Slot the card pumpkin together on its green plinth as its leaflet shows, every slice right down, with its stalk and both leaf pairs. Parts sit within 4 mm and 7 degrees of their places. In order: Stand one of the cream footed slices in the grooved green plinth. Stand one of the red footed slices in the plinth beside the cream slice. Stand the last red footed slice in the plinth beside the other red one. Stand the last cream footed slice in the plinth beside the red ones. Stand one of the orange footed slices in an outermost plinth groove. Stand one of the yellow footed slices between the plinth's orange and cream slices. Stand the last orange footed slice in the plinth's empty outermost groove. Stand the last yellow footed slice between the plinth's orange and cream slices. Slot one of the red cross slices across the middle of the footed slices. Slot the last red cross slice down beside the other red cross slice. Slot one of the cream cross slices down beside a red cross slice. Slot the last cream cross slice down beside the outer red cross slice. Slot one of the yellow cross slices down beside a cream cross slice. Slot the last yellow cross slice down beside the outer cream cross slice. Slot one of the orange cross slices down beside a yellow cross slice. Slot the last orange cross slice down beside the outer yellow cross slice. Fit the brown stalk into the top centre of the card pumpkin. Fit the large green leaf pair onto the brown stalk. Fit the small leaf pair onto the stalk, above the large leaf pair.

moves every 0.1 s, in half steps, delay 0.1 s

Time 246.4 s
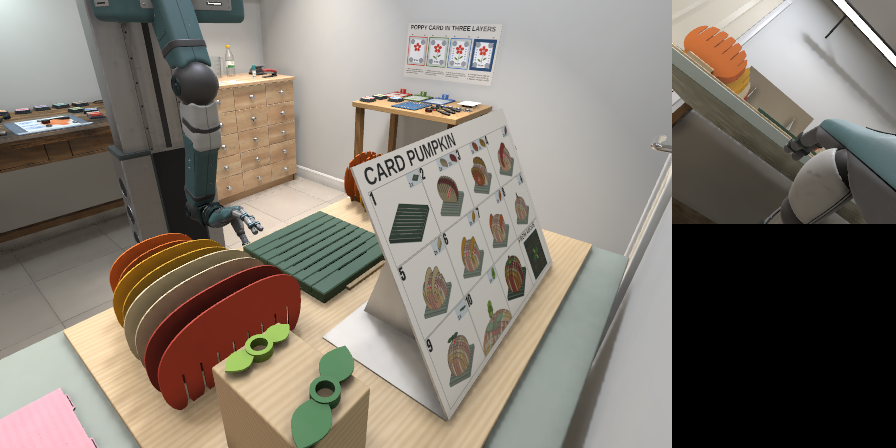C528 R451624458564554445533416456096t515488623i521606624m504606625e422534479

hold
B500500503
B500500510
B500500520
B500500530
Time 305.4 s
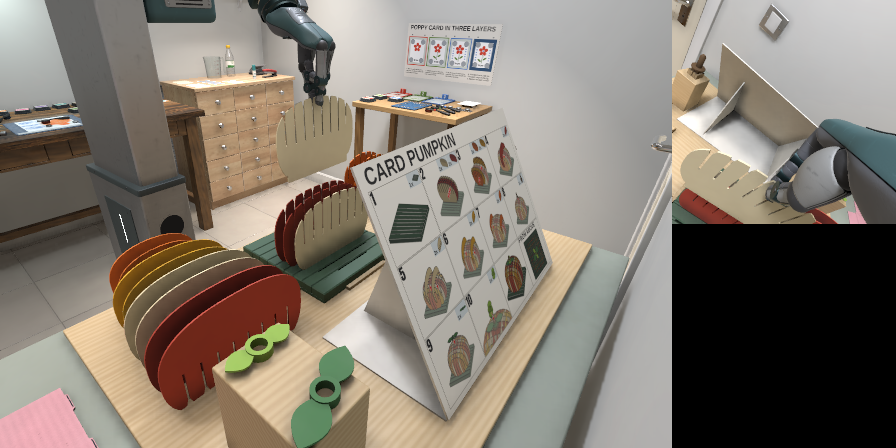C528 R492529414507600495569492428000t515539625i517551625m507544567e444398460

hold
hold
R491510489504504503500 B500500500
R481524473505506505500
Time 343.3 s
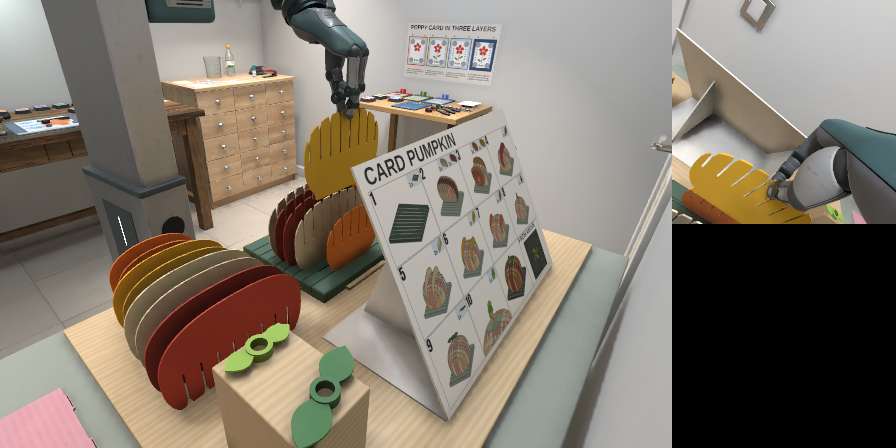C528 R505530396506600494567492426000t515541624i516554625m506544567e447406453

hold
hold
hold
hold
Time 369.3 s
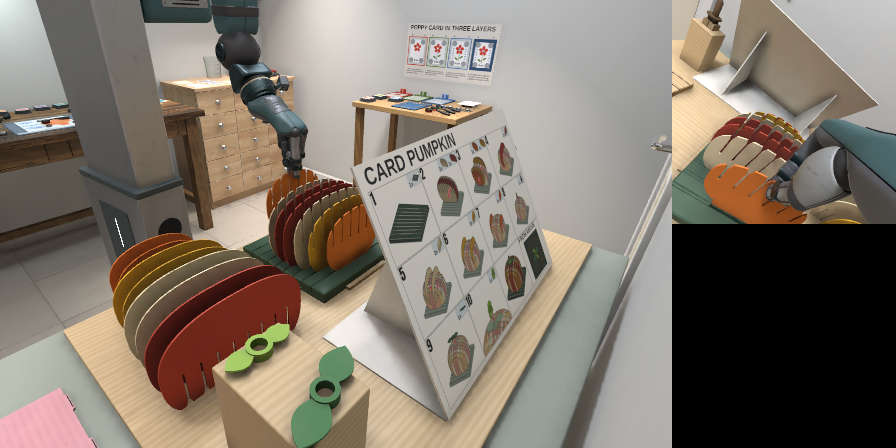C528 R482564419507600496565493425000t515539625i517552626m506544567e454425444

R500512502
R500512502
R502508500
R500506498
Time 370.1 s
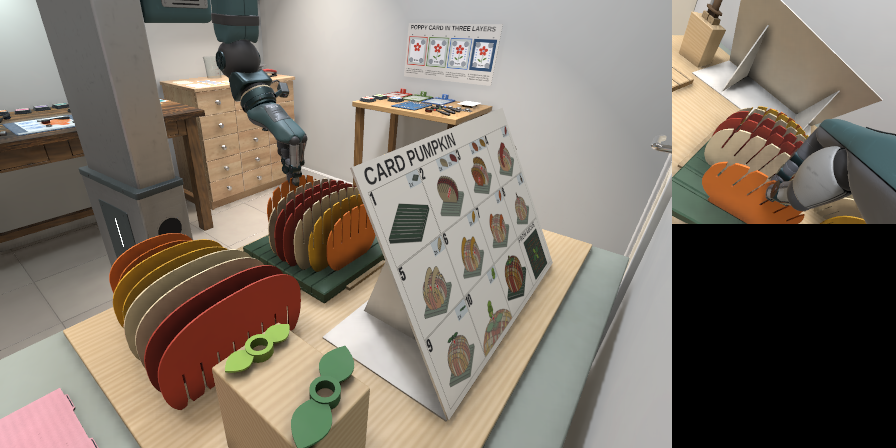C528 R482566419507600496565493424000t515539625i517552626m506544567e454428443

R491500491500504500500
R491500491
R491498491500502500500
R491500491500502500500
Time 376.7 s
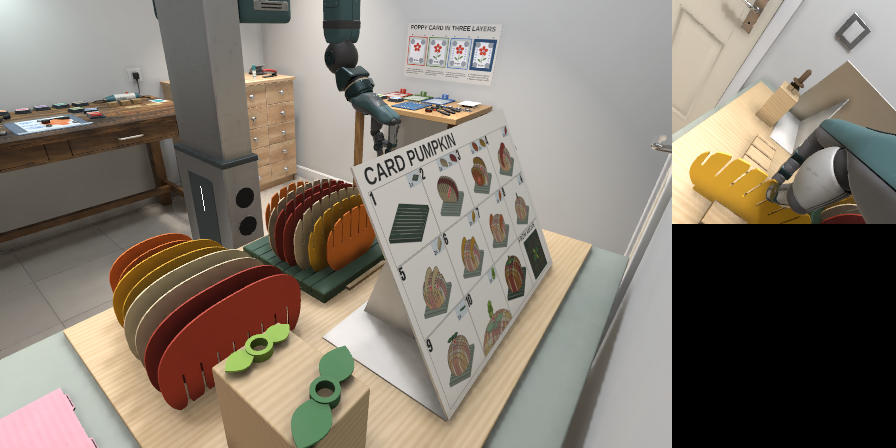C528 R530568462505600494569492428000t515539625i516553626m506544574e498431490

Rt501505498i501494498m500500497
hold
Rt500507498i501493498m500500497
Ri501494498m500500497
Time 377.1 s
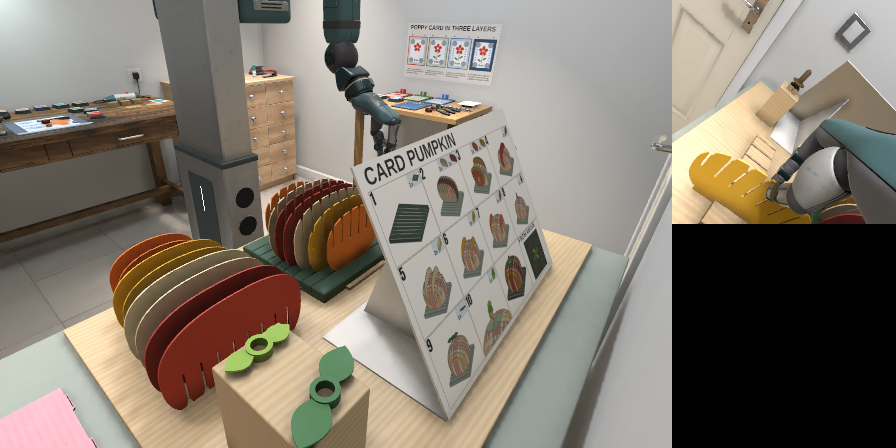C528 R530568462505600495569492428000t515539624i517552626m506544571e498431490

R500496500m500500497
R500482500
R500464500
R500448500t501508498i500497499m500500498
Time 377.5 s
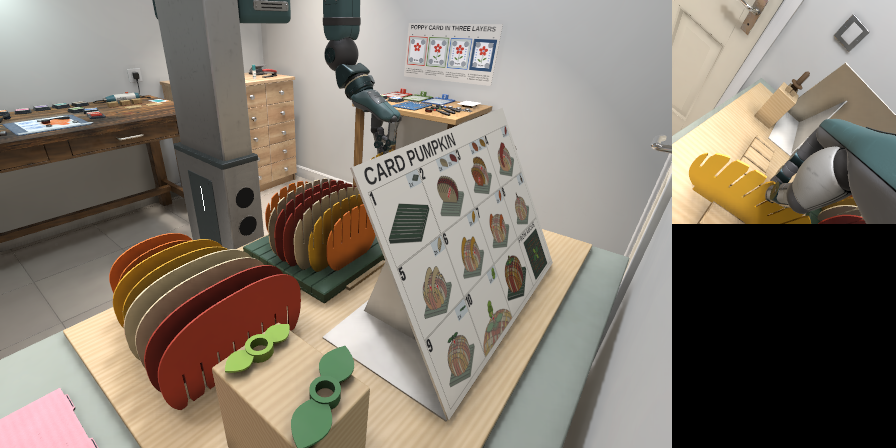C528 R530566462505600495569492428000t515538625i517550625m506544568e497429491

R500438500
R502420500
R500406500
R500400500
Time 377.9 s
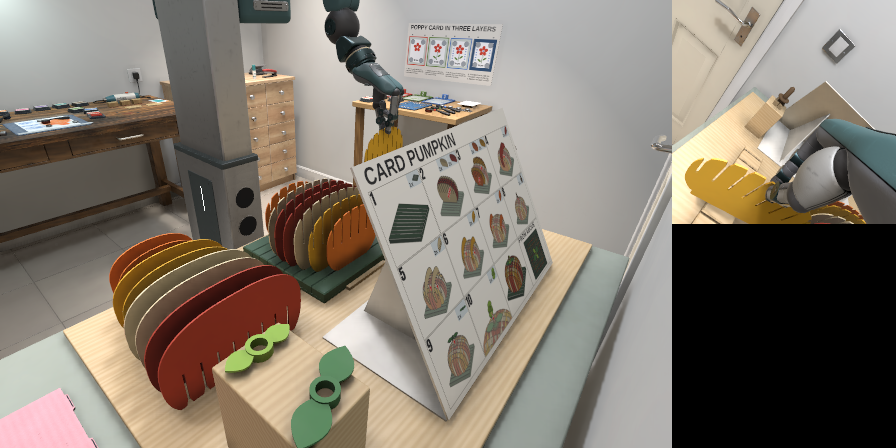C528 R530550462506600494569492428000t515538625i517551625m506544566e493416495

R500404500
R498422500
R496448499502502500500
R498474498
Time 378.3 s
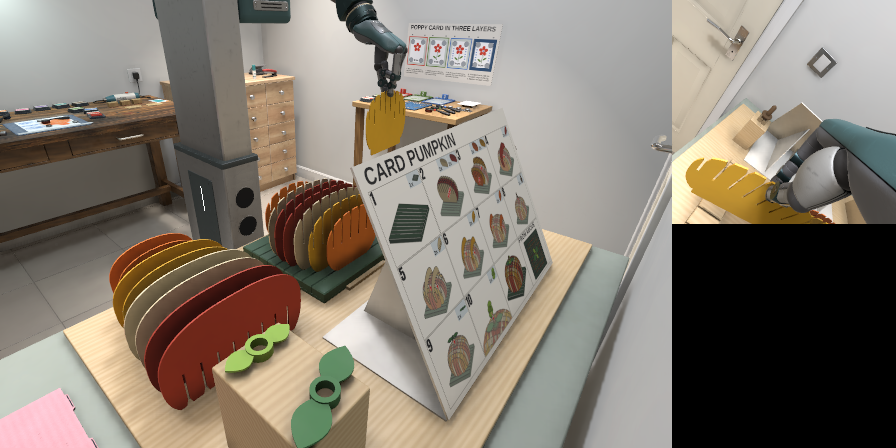C528 R530532462506600494569492428000t515538625i517551625m507544566e485400503

hold
hold
hold
hold
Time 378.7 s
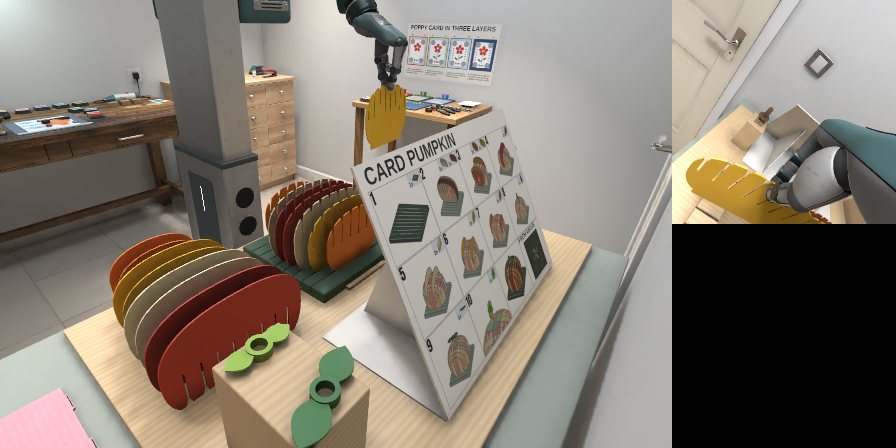C528 R530530462505600495568493427000t515538625i517551625m507544566e483397505

B493500500
B480500501
B467500501
B456500501
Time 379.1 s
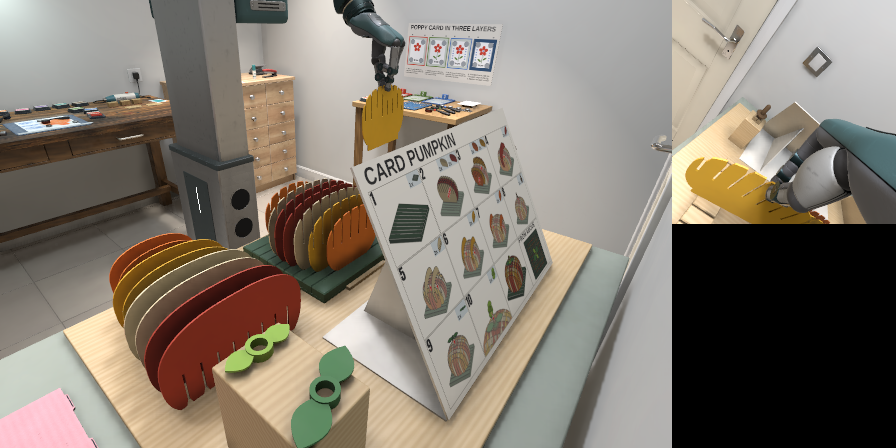C528 R525530456505600495568493427000t515538625i517551625m507544566e478397499

B446500502
B440500502
B438500502
B439500502
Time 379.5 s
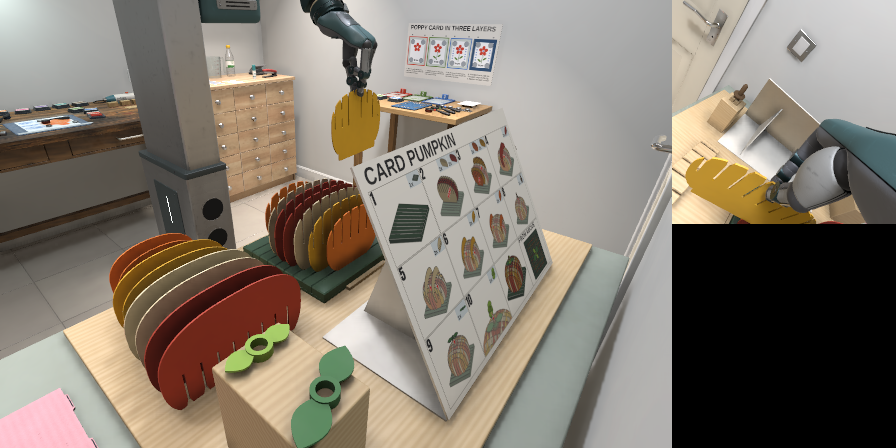C528 R510530441505600495568493427000t515539625i517551625m507544566e466397486

B443500502
B451500502
B462500501
B474500500
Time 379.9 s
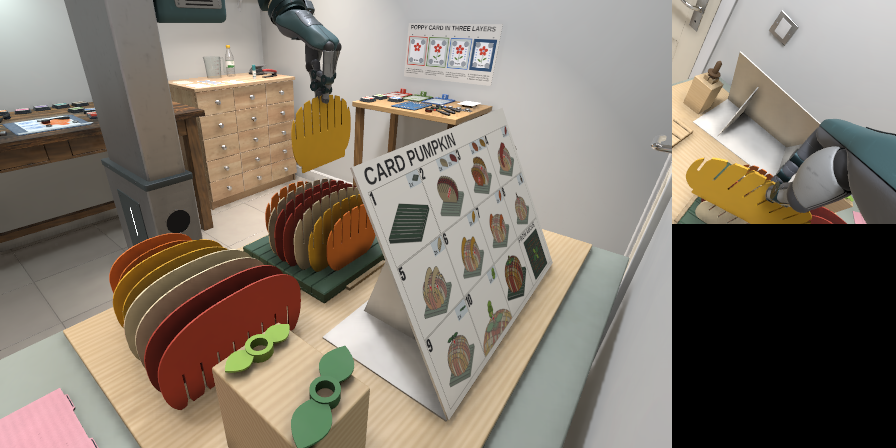C528 R495530424506600495569493428000t515539625i517551625m507544566e450397469

B488500500
hold
hold
hold
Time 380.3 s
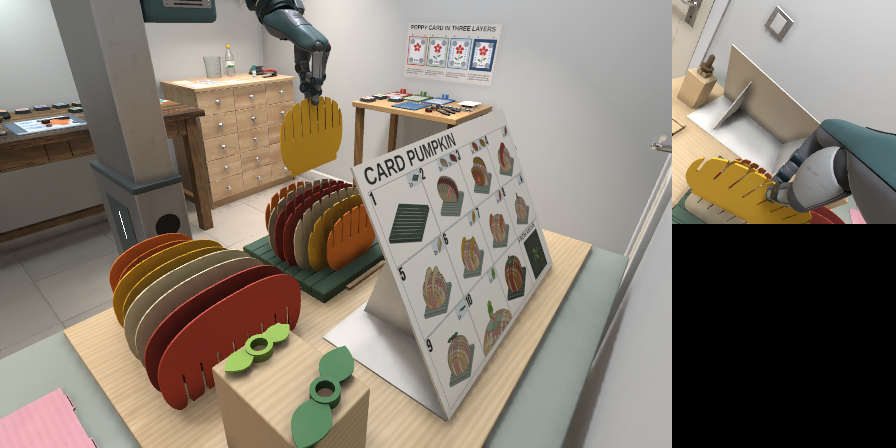C528 R492530421506600495569493428000t515539625i517551625m507544566e445397464

hold
hold
hold
hold
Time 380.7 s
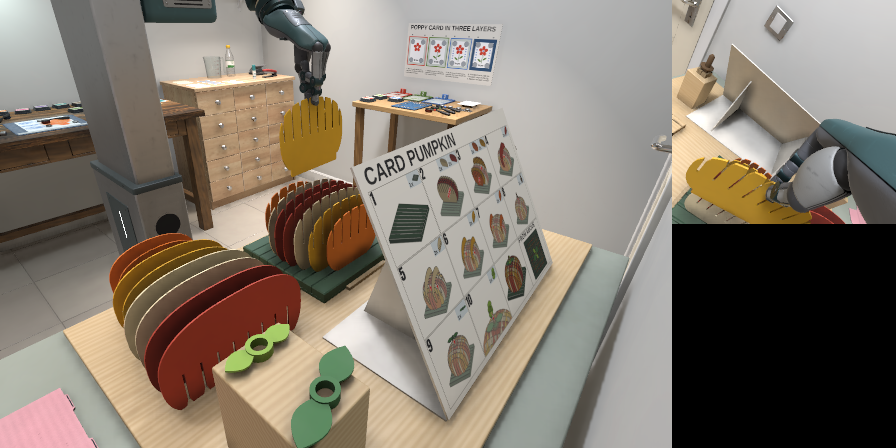C528 R492530421506600495569493428000t515539625i517551625m507544566e445397464

hold
hold
R486502484502506502500
R472510470506510503500
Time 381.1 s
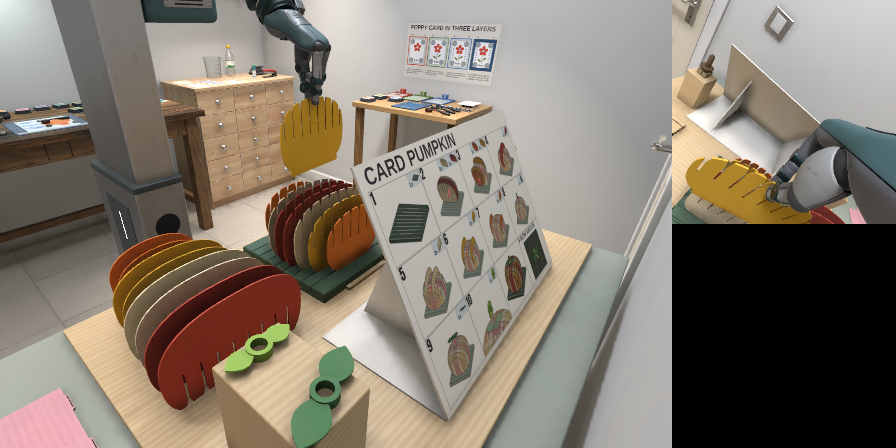C528 R491530420505600496568493427000t515539625i517551625m507544566e444397463

R468534467506512503500
R472562470506510503500
R482584481
R495592491500502500500
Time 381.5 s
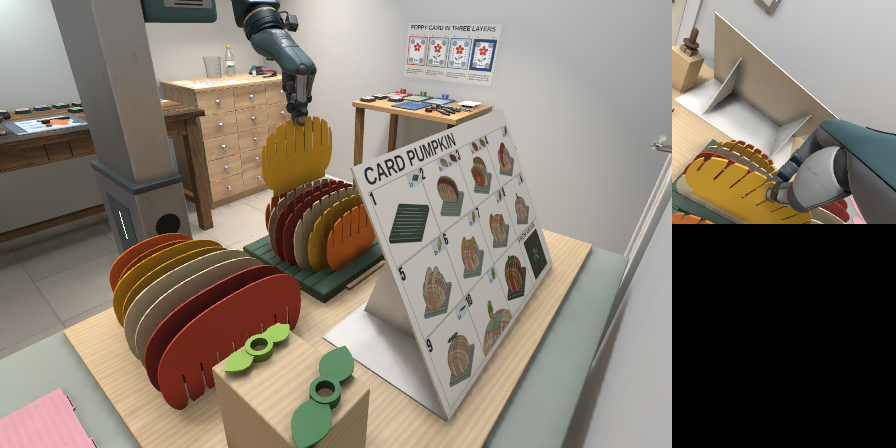C528 R485540414503600499563498422000t515539625i517551626m507544566e445402457

R498580498
R498562500
R498544502
R498532502
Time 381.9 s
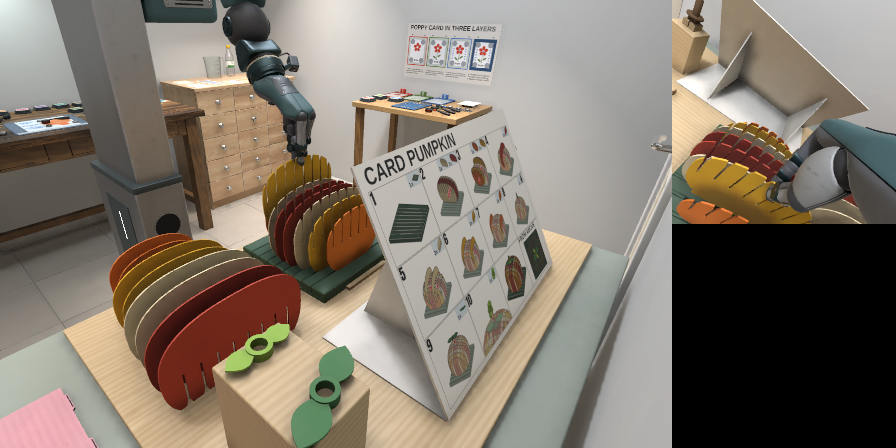C528 R485557414503600499562497422000t515539625i517551626m507544566e451419449

R500520500
R500512500
R500506500
hold
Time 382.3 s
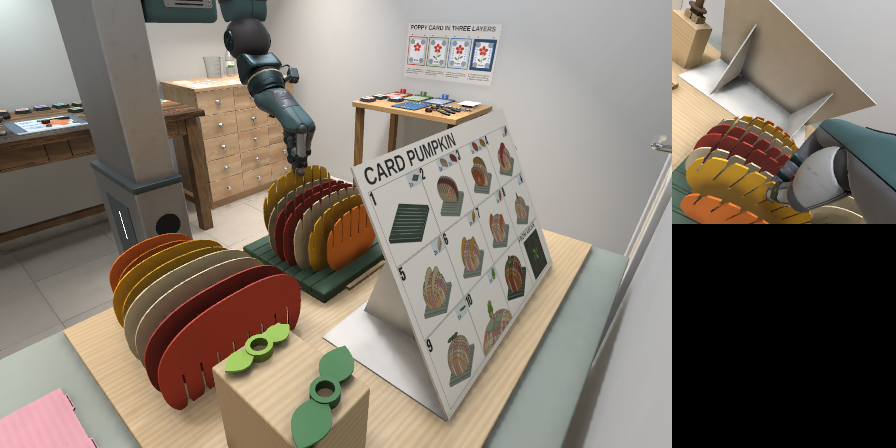C528 R485560414503600499562497422000t515539625i517551626m507544566e452422448

hold
hold
R498504500
R496506499t502508498
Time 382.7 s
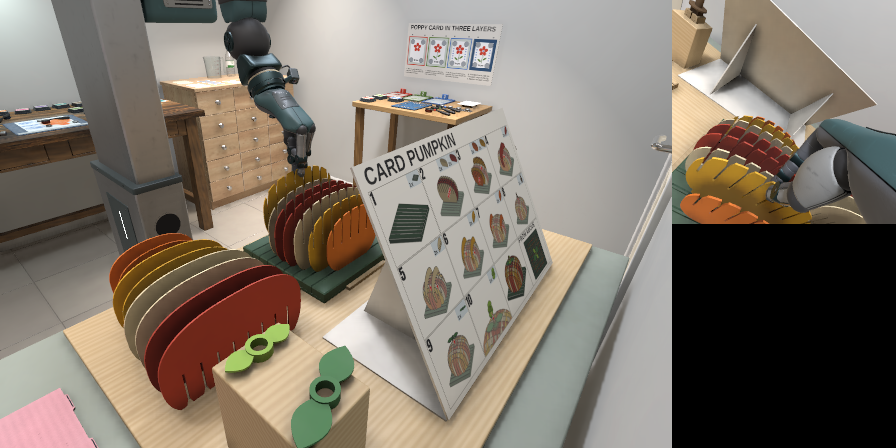C528 R485560414503600499562497422000t515539625i517551626m507544566e452422447

R494508499
R496512499500500500500
R498512500
R500510500
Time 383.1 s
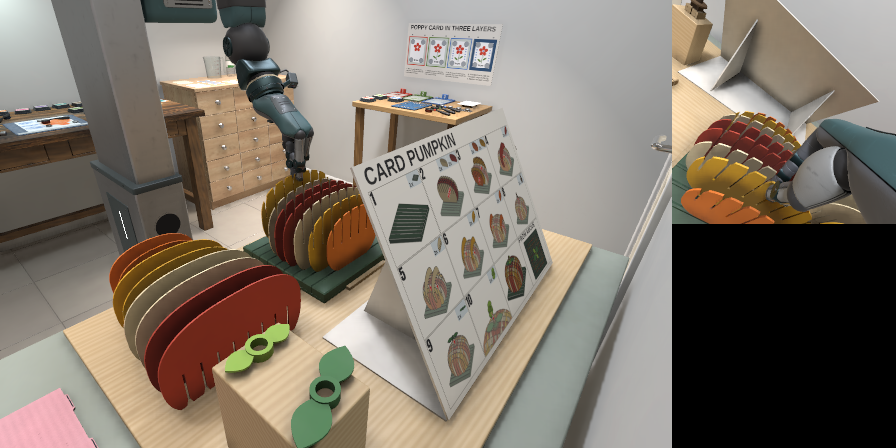C528 R484562414503600499562497422000t515539625i517551626m507544566e452424447

R500508498
R500506500
R501504504
R503504506500498500500
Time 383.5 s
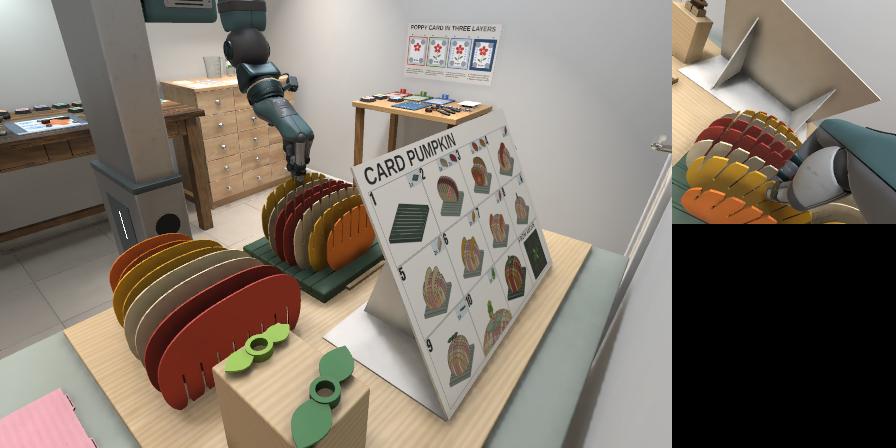C528 R485563413503600498562497422000t515539625i517551626m507544566e453425446

R507504509
R507500509500498500500
R507500509500498500500
R507500507500498500500
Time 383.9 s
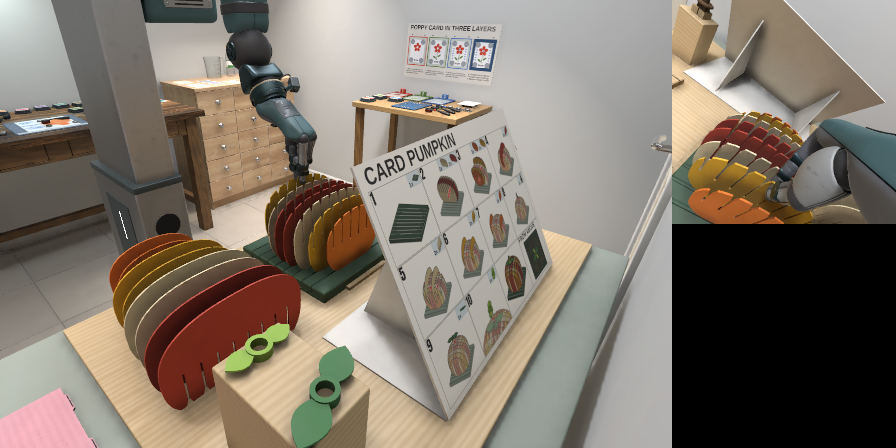C528 R486564415503600498564497423000t515539625i517551626m507544566e454425447

R505504505500498500500
R502506502
R498506500
R497504496
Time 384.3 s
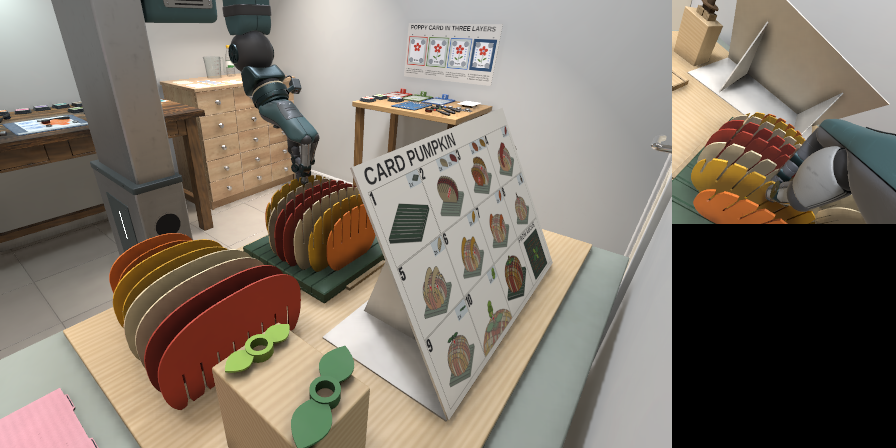C528 R486565416503600498564497423000t515539625i517551626m507544566e455426447

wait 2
R500500500
hold
Rt501506498i500497499
Rt500502500i500499500
Rt500499500i500501500
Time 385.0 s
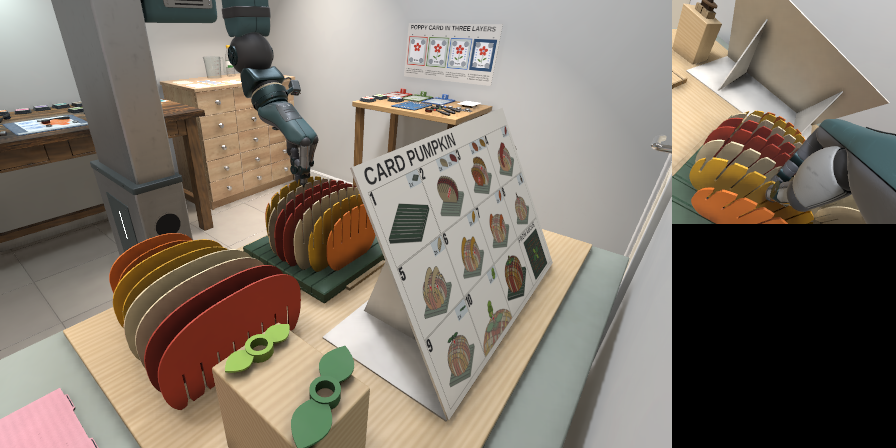C528 R486566415503600498564497423000t515539625i517551626m507544566e454427447

Rt500497500i499503501
Rt500495499i499505500
Rt500495499i499506500m500500504
Rt501499499i500504499m500500506
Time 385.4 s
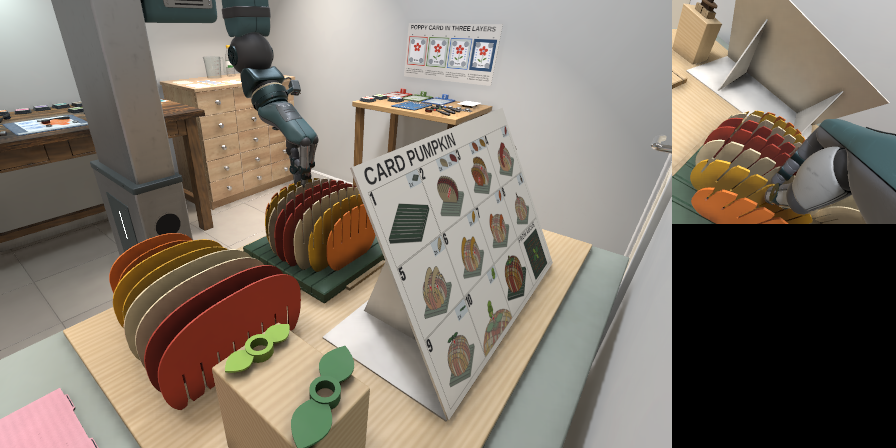C528 R486566415503600498564497423000t515536625i516554626m507544566e454427447

Rm500500502
R500498500i500501500m500500502
R500484500m500500502
R500470500500500500500t500499500i500502500
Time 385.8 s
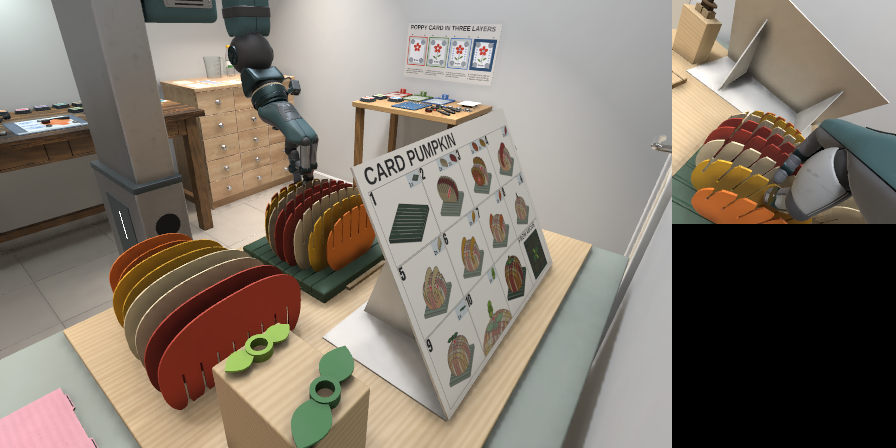C528 R486565415503600498564497423001t515535624i516558625m507544571e454425447

R505470495494494501500m500500502
R512478485490488503500m500500502
R521488479485482506500
R526494473479478507500
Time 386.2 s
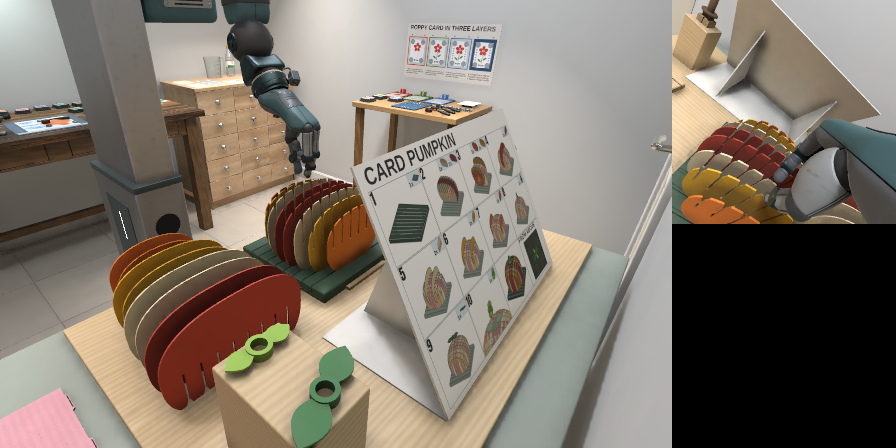C528 R487560414502600494567494426003t515534624i516560625m507544574e453422448

R526498473477476507500
R526500473477476507500
R526498473477478507500
R526498473477478507500
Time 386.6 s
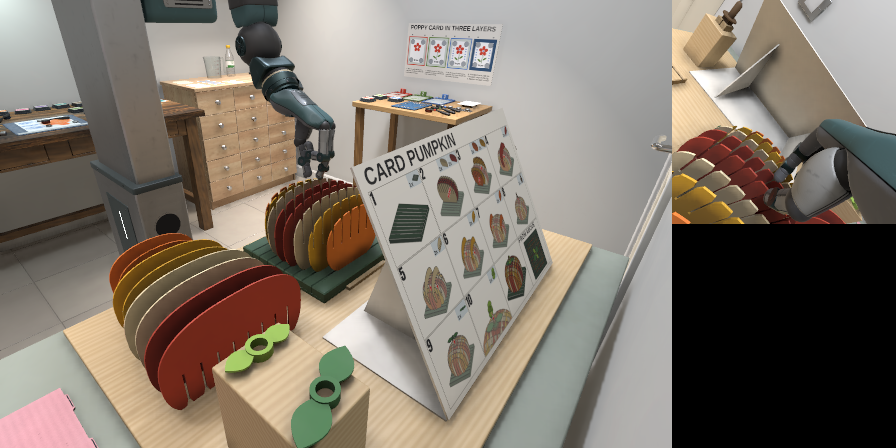C528 R494559407499597476581487442003t515534624i516560625m507544574e455425448

R526500473477478509500
R526500473475478509500
R526500473475480509500
R526500473475480509500
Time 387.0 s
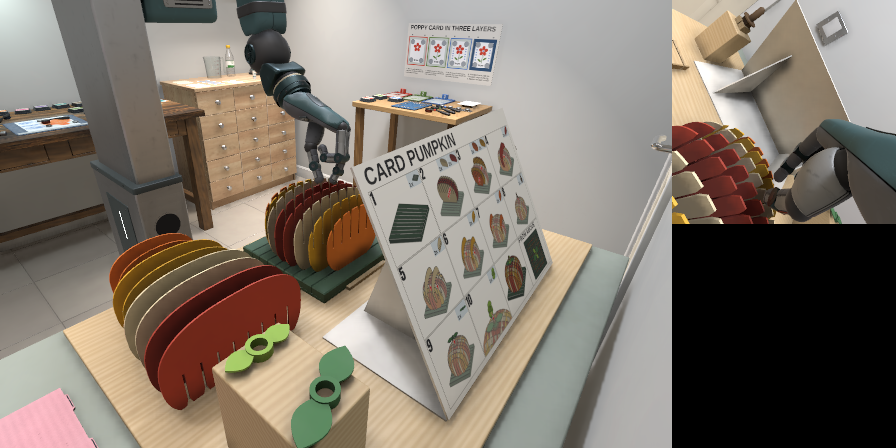C528 R499558401498592461589484457003t515534624i516560625m507544574e457428448

R526498471475482509500
R526500473475482509500
R526500473474482511500
R524500473472482510500
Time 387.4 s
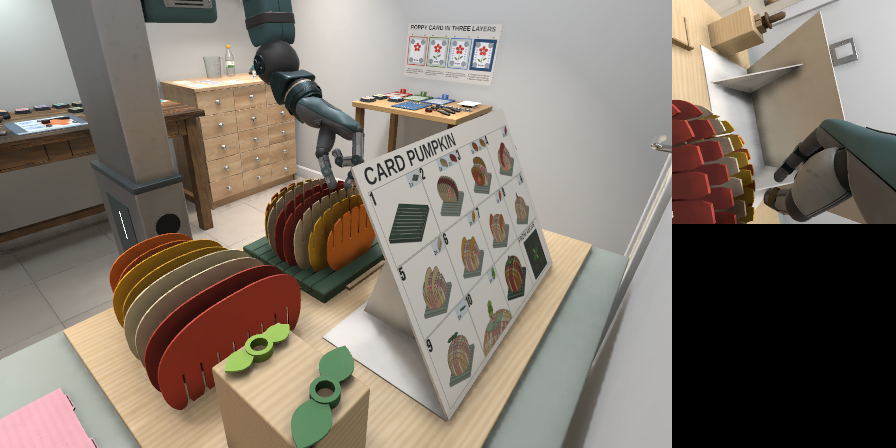C528 R505558393499581442596483476003t515534624i516560625m507544574e459434447

R524500473473484508500
R524500475475486509500
R519500480481488508500
R514500488487492506500
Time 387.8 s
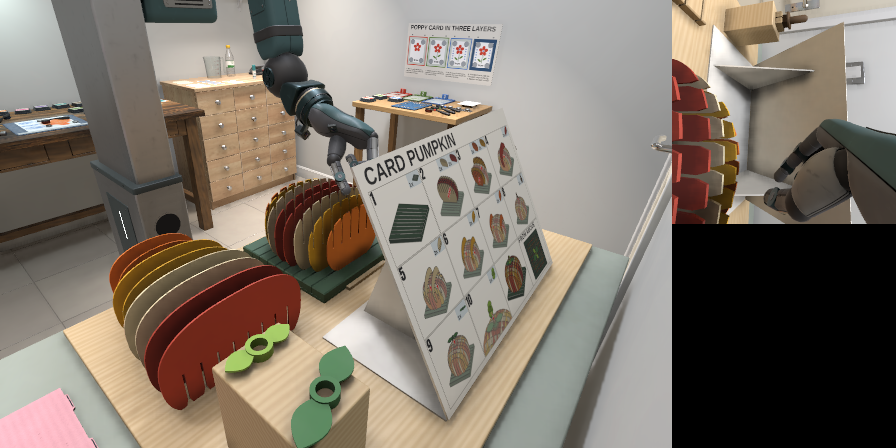C528 R510558387501570429598486489003t515534624i516560625m507544574e460439447

R507500493494496503500
R502500498
hold
hold
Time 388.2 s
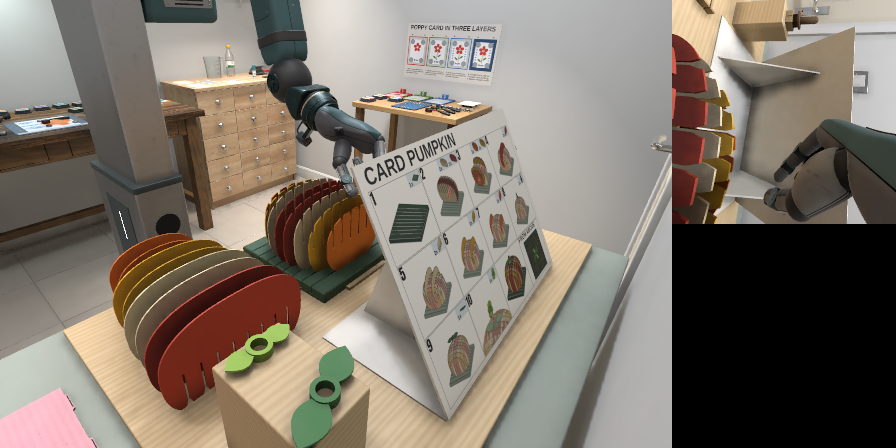C528 R512558385502566425599489493003t515534624i516560625m507544574e460441447

B502500497
B507500488
B515500475
R502500500 B522499462
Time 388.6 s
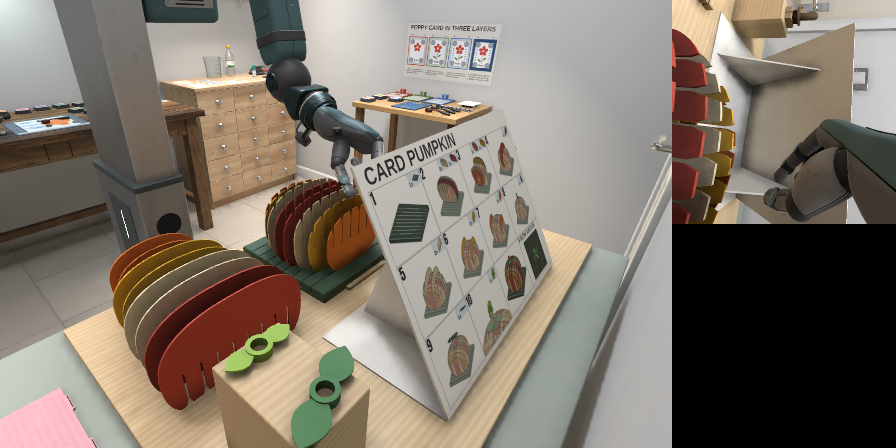C528 R509558383500566425599488489003t515534624i516560625m507544574e461441447

R502500500498500500500 B529499451
R498500500 B535498442
B540498434
R500500500 B543497428
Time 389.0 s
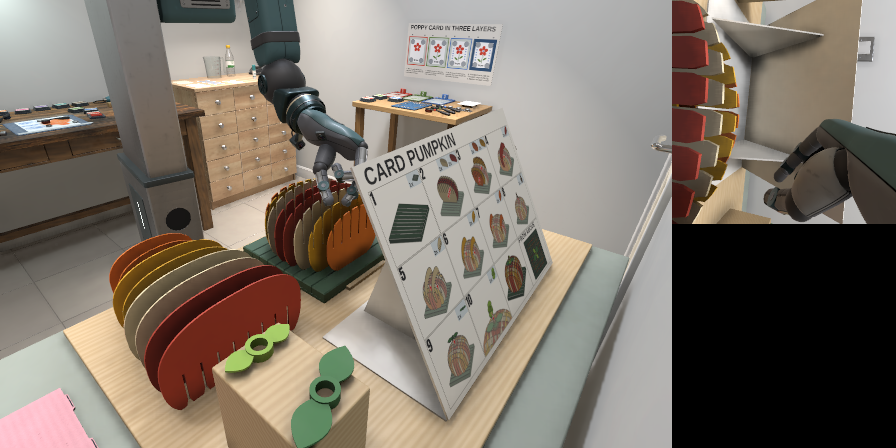C528 R501557376489565425596488475003t515534624i516560625m507544574e461441446

B545497425
B546497424
B544497427
B542497430
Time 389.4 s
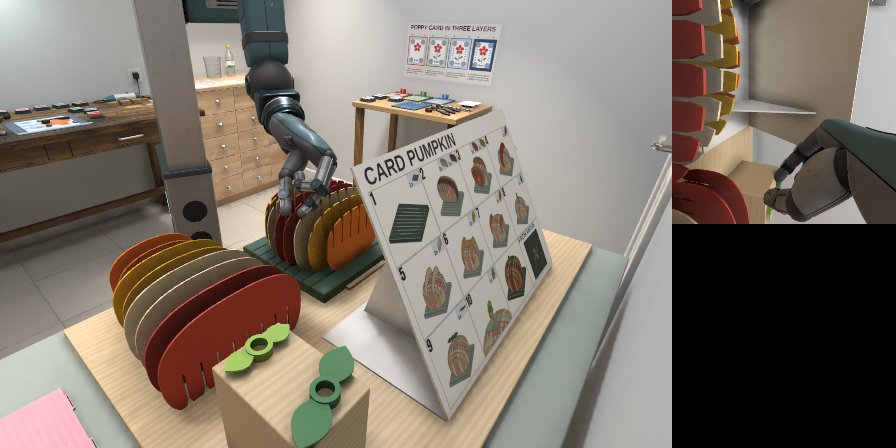C528 R484557367470565430587488452003t515534624i516560625m507544574e463441444

B539497436
B534498445
R500500500 B527498456
B520499467
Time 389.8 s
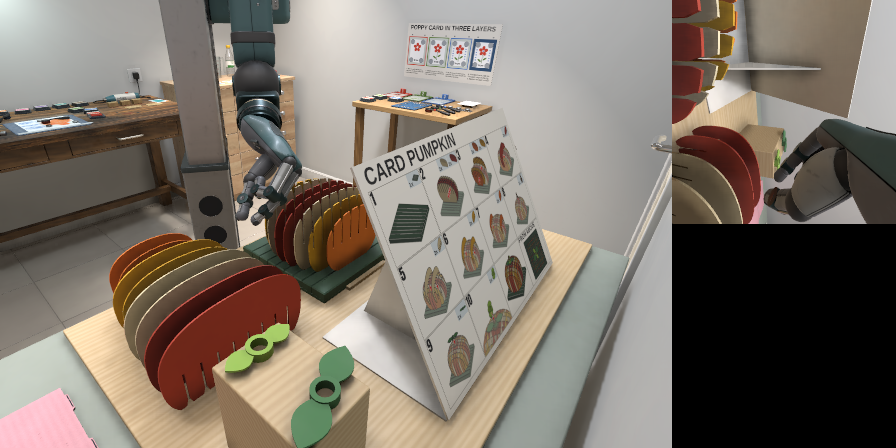C528 R472558363459565436578488439003t515534624i516560625m507544574e464441443

R498500500 B513499479
R500500500
R502500500
hold
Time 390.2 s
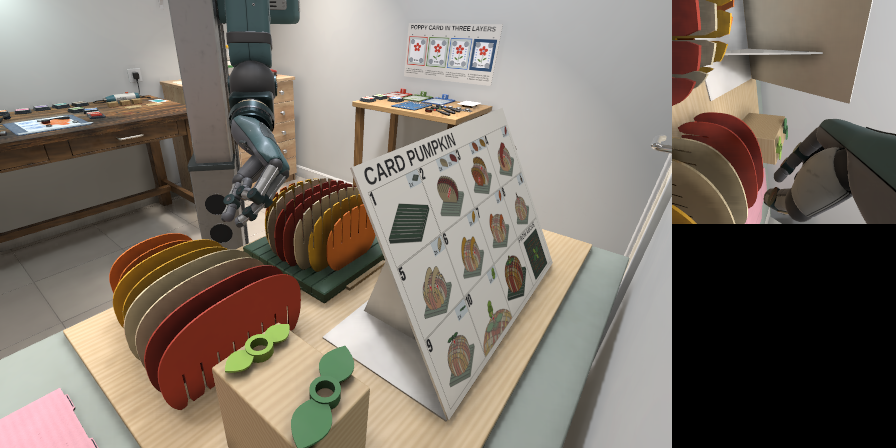C528 R469558363456565438575488435003t515534624i516560625m507544574e465441442

hold
hold
hold
R496500481
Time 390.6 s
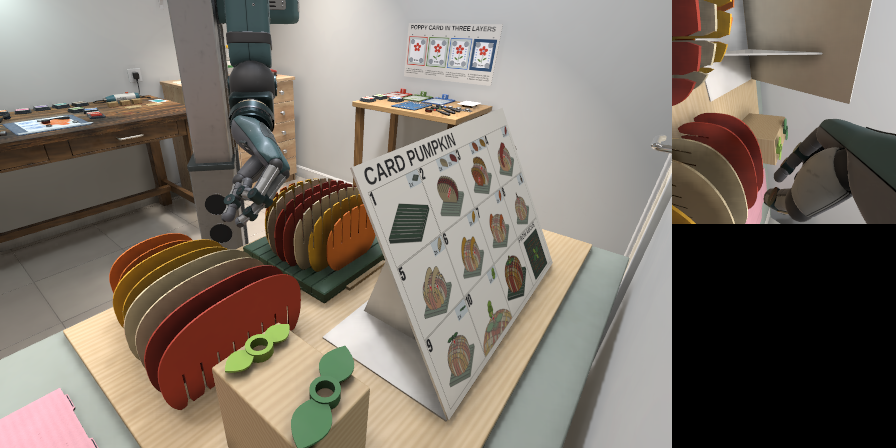C528 R469558363456565438575488435003t515534624i516560625m507544574e465441442

R495500459
R494502441500502500500
R493502430502502500500
R494500439
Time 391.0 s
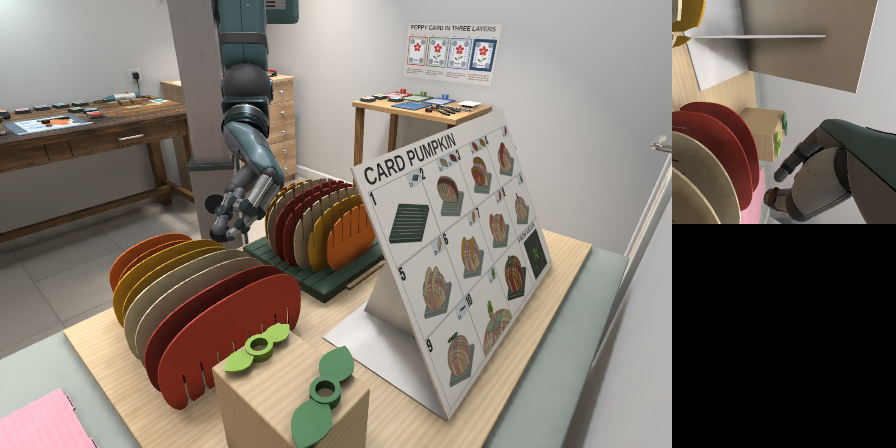C528 R468558353456565439574489434003t515534624i516560625m507544574e464444442

R496498455
R499498478
R503500494
hold
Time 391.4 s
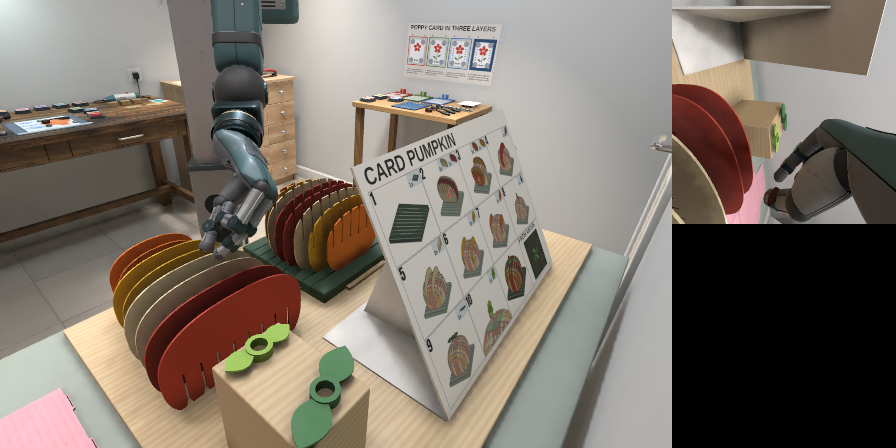C528 R467558345455566439574489434003t515534624i516560625m507544574e463449441

hold
R500514498502500502500
R503528496502498502500
R503540496502498502500
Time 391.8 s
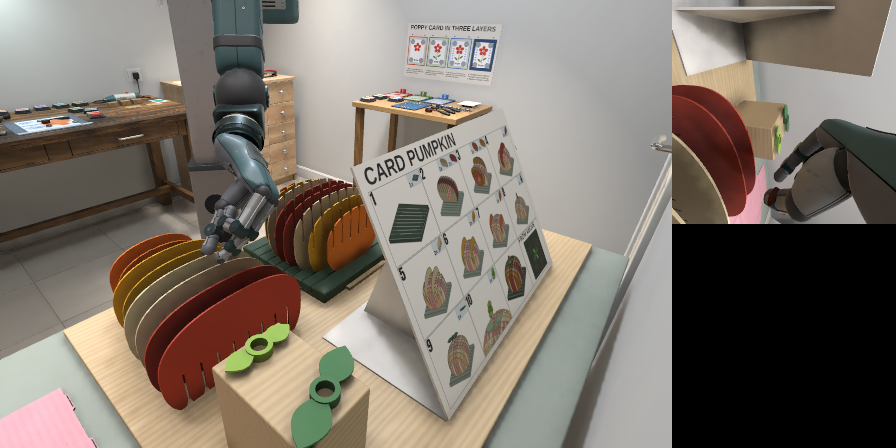C528 R467560345455566440574490434003t515534624i516560625m507544574e463450441

R502546498
R500542500
R500534502
R500520502
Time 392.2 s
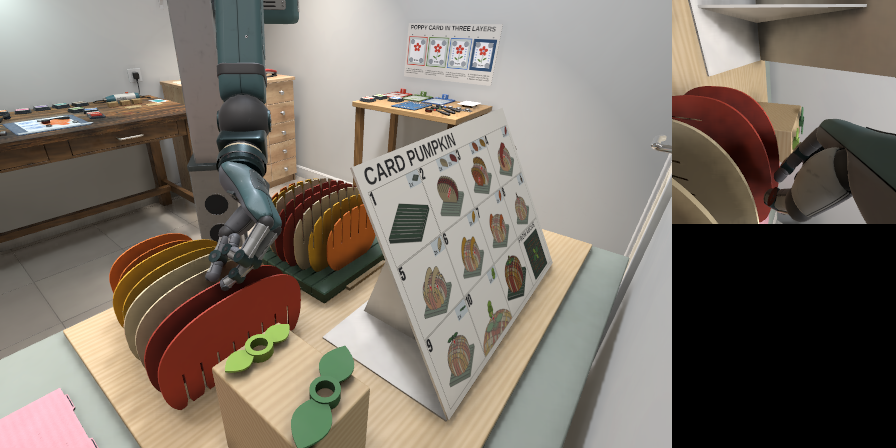C528 R468569344455566440575491434003t515534624i516560625m507544574e463459441

hold
R502500500
Rt500505500i500496500
R500500500
Ri500495500
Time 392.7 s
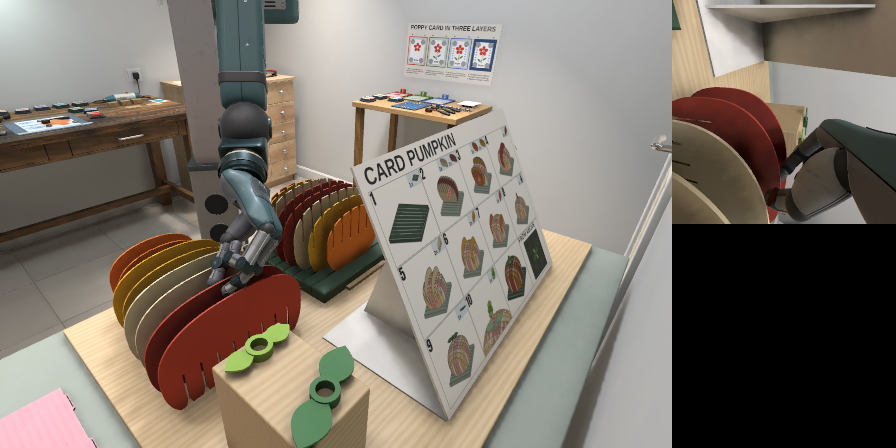C528 R468571344455566440575491434002t515535624i516559625m507544574e463462441

Rt500504500i500495500
Rt500504500i501495500
Rt500504500i501496500
Rt500502499i500497499m500500499
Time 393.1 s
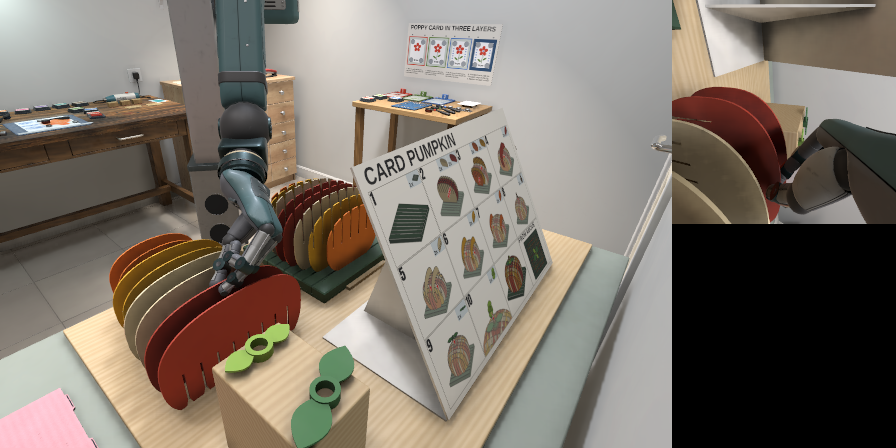C528 R468571344455566440575491434000t515540625i516554626m507544574e463462441

Rt501504498i501494498m500500497
hold
Rt501508498i501495499m500500497
Rm500500497
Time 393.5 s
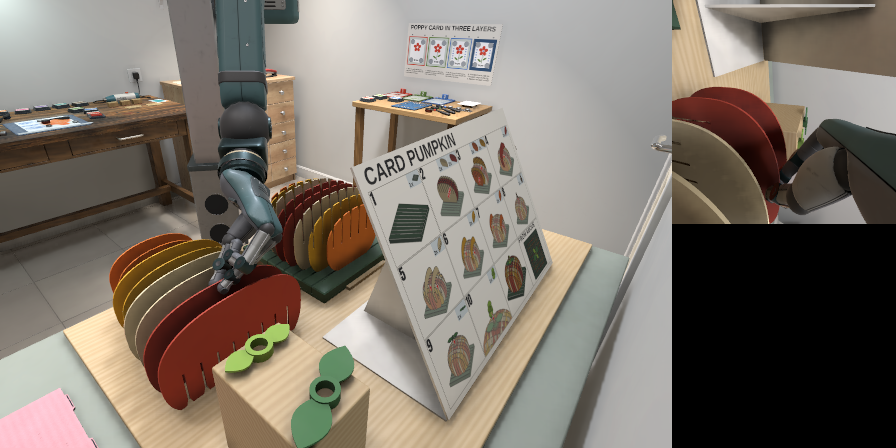C528 R468571344455565440575491434000t515538625i517550625m507544572e463462441

Rm500500497
hold
R500498500m500500497
R500484500
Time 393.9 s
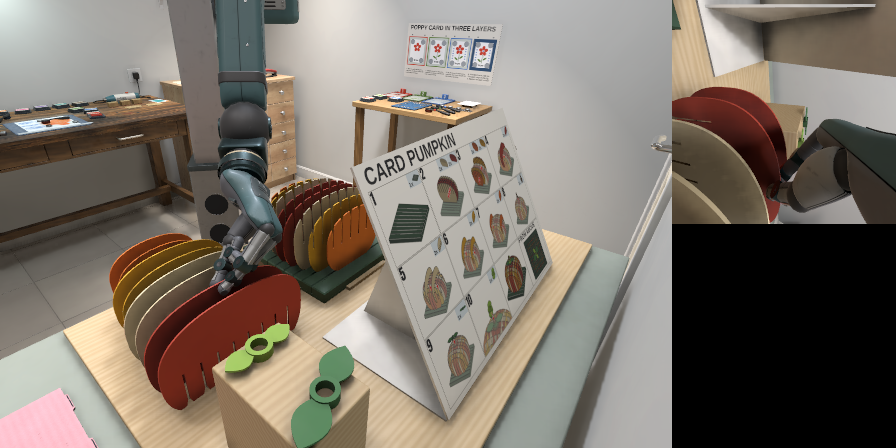C528 R468571344455566440575491434000t515540625i517553626m507544569e463462441

R500466500
R500452500
R500444500
R500426500
